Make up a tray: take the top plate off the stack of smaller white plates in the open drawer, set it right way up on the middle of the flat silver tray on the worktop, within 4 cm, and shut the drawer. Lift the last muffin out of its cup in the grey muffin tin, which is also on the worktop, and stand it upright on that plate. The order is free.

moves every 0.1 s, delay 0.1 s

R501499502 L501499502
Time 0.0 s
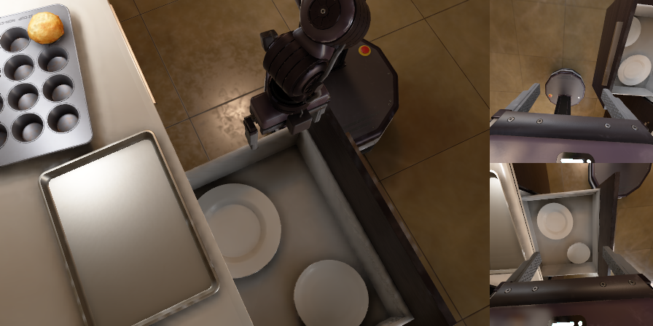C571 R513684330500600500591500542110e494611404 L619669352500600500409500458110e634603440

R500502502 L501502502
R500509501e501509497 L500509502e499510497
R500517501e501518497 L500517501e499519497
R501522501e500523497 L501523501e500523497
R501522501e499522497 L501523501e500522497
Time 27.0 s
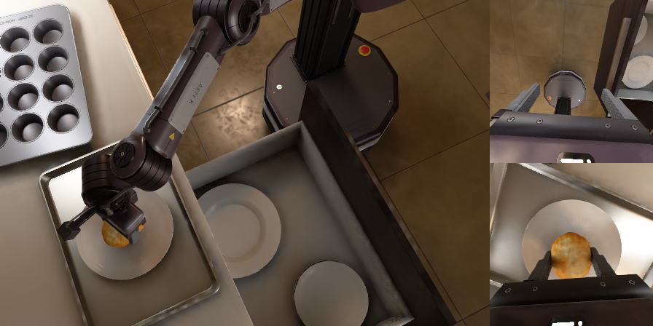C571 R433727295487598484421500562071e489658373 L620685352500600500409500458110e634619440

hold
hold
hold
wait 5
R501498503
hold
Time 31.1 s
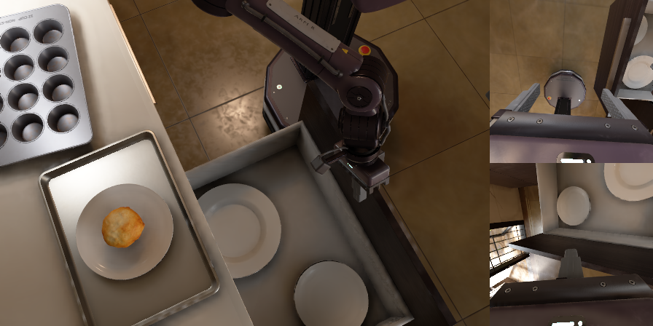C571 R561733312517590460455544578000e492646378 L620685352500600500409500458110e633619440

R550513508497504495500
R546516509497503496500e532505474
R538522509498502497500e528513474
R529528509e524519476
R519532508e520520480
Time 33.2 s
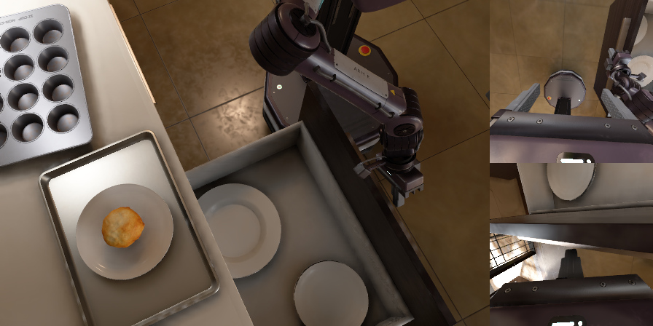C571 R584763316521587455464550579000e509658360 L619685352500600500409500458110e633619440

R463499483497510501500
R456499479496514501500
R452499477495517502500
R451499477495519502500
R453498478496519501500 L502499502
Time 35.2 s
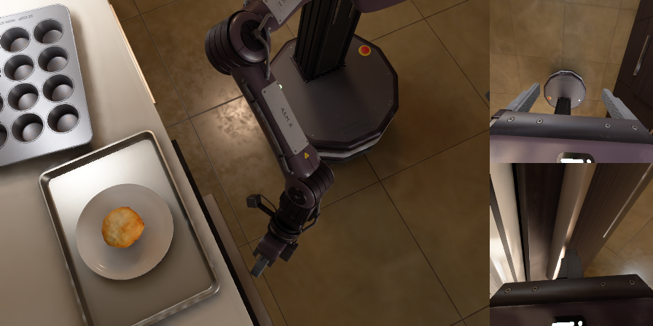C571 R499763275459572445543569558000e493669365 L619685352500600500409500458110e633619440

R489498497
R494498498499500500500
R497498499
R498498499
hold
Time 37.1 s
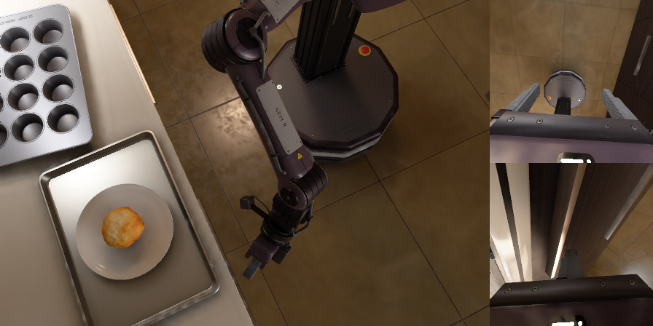C571 R499760277458572444543569558000e492667367 L619685352500600500409500458110e634619440

R525486517500500500540
R519489513500500500540
R512492509500500500536
R506495505
hold
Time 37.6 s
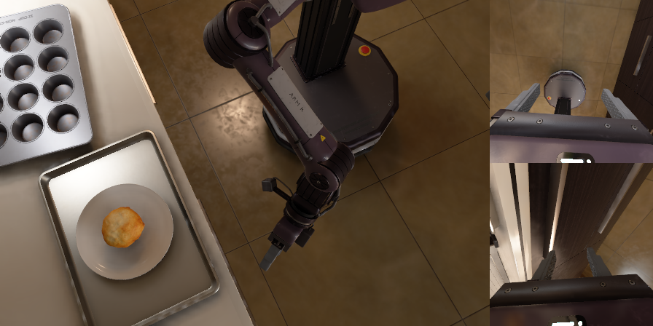C571 R509754283459572444543569558069e493664367 L619685352500600500409500458110e633619440

hold
hold
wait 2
R501500501
hold
hold
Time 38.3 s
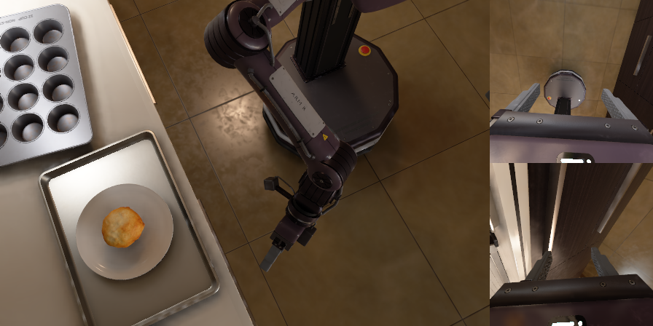C571 R510755283459572444543569558070e493664367 L619685352500600500409500458110e634619440

hold
hold
hold
hold
hold
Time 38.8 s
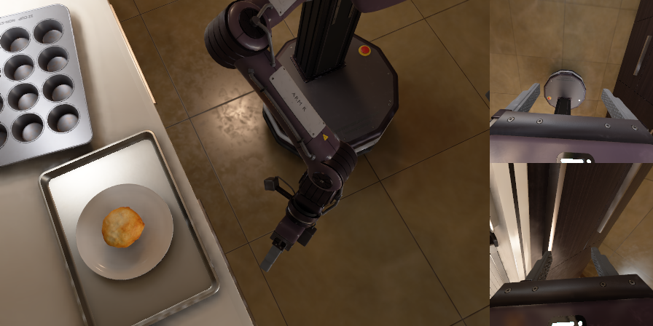C571 R510755283459572444543569558070e493664367 L619685352500600500409500458110e634619440

hold
hold
hold
hold
hold
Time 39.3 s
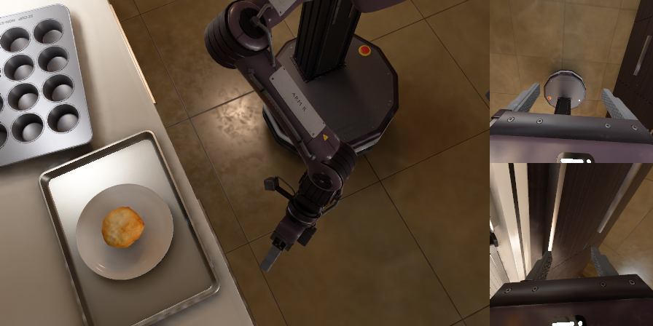C571 R510755283459572444543569558070e493664367 L619685352500600500409500458110e634619440

done
